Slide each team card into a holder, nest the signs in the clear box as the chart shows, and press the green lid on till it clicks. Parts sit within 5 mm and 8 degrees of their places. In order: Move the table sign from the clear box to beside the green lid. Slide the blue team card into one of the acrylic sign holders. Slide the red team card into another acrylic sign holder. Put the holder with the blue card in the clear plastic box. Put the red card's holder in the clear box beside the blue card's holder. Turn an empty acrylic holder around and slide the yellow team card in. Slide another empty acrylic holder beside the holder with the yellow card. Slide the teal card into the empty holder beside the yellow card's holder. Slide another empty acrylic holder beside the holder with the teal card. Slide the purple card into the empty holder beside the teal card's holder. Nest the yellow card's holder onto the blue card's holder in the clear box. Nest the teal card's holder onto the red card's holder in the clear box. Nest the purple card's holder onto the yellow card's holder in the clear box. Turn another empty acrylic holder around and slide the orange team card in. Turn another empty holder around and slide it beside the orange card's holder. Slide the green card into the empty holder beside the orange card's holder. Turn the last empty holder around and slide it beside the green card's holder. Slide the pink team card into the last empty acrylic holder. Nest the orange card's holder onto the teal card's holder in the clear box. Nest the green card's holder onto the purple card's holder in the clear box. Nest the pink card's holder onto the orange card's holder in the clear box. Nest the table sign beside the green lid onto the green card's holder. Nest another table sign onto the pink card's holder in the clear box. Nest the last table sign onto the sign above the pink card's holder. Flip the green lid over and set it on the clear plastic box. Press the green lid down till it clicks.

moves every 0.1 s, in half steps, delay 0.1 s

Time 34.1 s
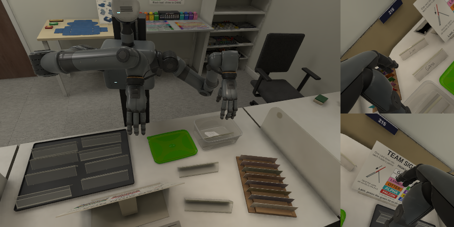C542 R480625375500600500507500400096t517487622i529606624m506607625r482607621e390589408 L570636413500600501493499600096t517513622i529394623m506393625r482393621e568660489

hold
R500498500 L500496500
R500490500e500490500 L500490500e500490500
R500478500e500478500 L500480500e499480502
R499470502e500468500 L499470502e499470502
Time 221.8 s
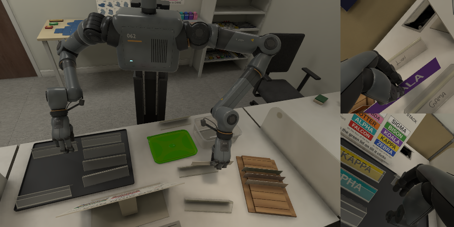C542 R400671377500600500521500402042t517518623i526576625m506576625r487541567e372612486 L554672365497598517499483598000t517460623i524447625m506447624r487448621e608575440

L397500529508496502500
L396500526508496502500
L394500524508496502500
L392502523508498502500e466554448
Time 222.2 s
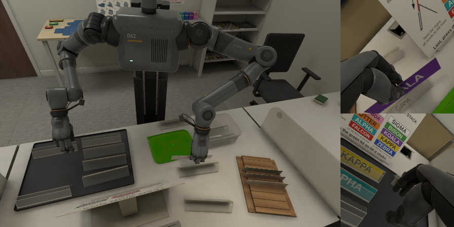C542 R401671377500600500521500402042t517518623i526576625m506576625r487541567e372612486 L531672371495597522496477597000t517460623i524447625m506447624r487448621e604586432

L392502523508498502500e455556443
L393504521508496500500e449558441
R500500500 L393504519508496502500e441560443
L394504517508496502500e434556445
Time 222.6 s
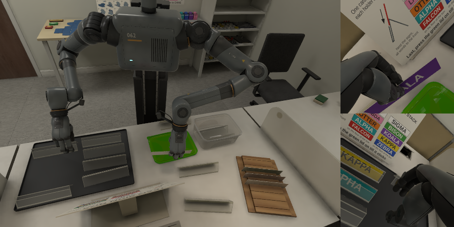C542 R401671377500600500521500402042t517518623i526576625m506576625r487541567e372611486 L508673376494596528493472596000t517460623i524447625m506447624r487448621e593598420

L395504515506496502500e427552448
L395504514506496502500e420548450
L393506515506498502500e413546454
L393506513506498502500e409540459
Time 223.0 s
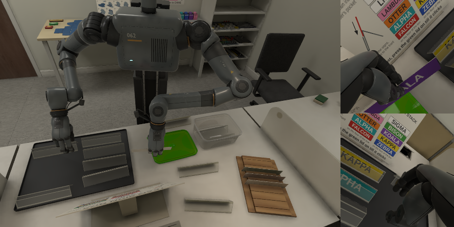C542 R401671377500600500521500402042t517518623i526576625m506576625r487541567e372612486 L485673380492594532491467594000t517460623i524447625m506447624r487448621e576609409

L393506513506496502500e405534467
L393506515508496502500e402528472
L393504515506496502500e400524478
L395504514506496502500e401518484
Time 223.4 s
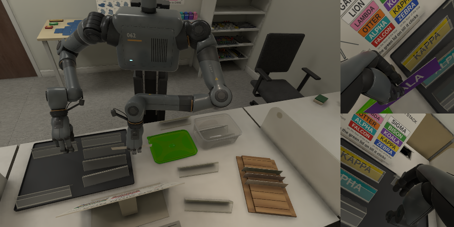C542 R401671377500600500521500402042t517518623i526576625m506576625r487541567e372611486 L462675383491593537489462592000t517460623i524447625m506447624r487448621e555615402

L396504512506496502500e400508486
L393506513506496502500e398496487
L401504513505496503500e406494494
L413502510505498503500
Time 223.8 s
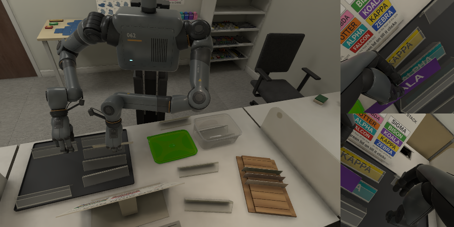C542 R400671377500600500521500402042t517518623i526576625m506576625r487541567e372611486 L439676386489591541487458590000t517460623i524447625m506447624r487448621e533616400

L442502507
L476500504
hold
L502500499499498502500
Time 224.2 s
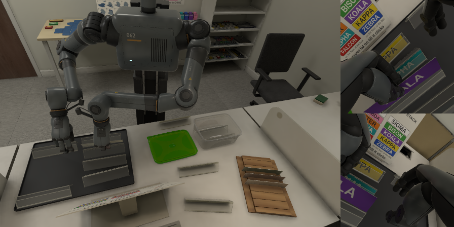C542 R400671377500600500521500402042t517518623i526576625m506576625r487541567e372611486 L431676387489590542487457589000t517460623i524447625m506447624r487448621e525615401

hold
hold
L497508505496498499500
L493518513492494498500
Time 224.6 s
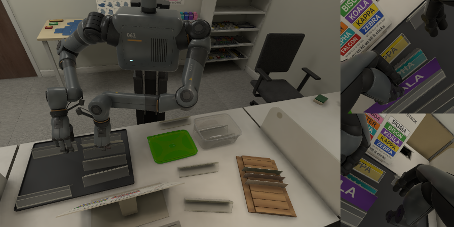C542 R400671377500600500521500402042t517518623i526576625m506576625r487541567e372611486 L431677387488590541485458589000t517460623i524447625m506447624r487448621e525616401

L493524513492492498500
L497524505
L501520498
L503514497
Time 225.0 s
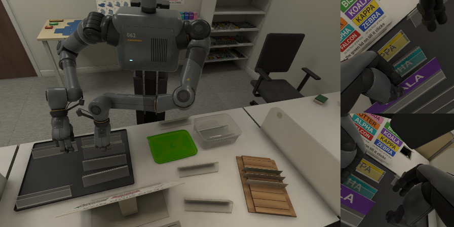C542 R400671377500600500521500402042t517518623i526576625m506576625r487541567e372611486 L430682389487592537482461590000t517460623i524447625m506447624r487448621e523617403

L503510497
L501508496
L501508498
L499508502
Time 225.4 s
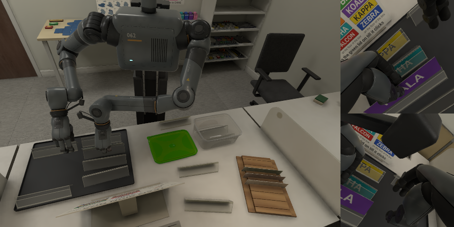C542 R401671377500600500521500402042t517518623i526576625m506576625r487541567e372611486 L430684388487592538482461590000t517460623i524447625m506447624r487448621e523618404

L499510504
L498510506
L500510506
L500510508i499508497r500501500
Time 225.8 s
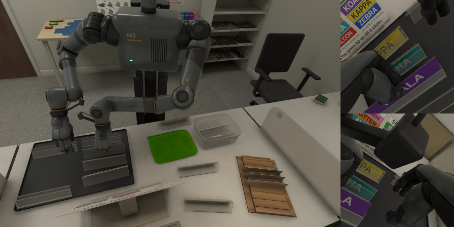C542 R401671377500600500521500402042t517518623i526576625m506576625r487541567e372611486 L430686389487592537482461590000t517460623i524447625m506447624r487448621e523619404

L497508510
L497506512
L498504508
L499502504
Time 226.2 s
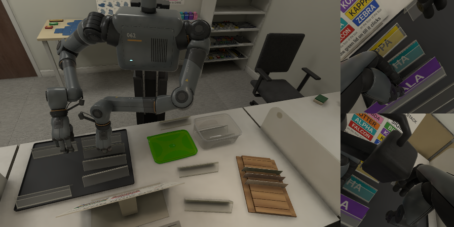C542 R400671377500600500521500402042t517518623i526576625m506576625r487541567e372611486 L430687391487592537482461590000t517461623i524448625m506447624r487448621e522619405

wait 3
Lt501495498i500503498m500500501r500501500
Lt500501500i500499500m500499500r500499500
hold
Lt500501500i500498500m500498500r500498500
Lt500502500i500498500m500497500r500497500
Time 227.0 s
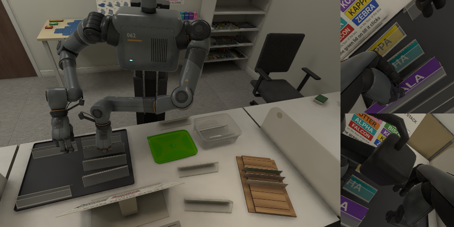C542 R400671377500600500521500402042t517518623i526576625m506576625r487541567e372611486 L430687391487592537482461590000t517463623i524446625m506446624r487447621e522620405

Lt500503500i500497500m500496500r500496500
Lt500507500i501492500m500493500r499492500
Lt500505500r499492500
hold
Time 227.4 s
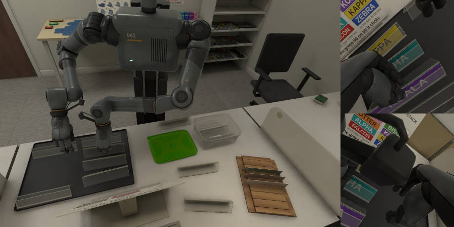C542 R401671377500600500521500402042t517518623i526576625m506576625r487541567e372611486 L430687391487592537482461590013t517468623i525439624m506439624r486439621e522620405

hold
R498484499 L501486496
R492458500 L506466487e507486483
R494456500 L517448482498500499500e521480477
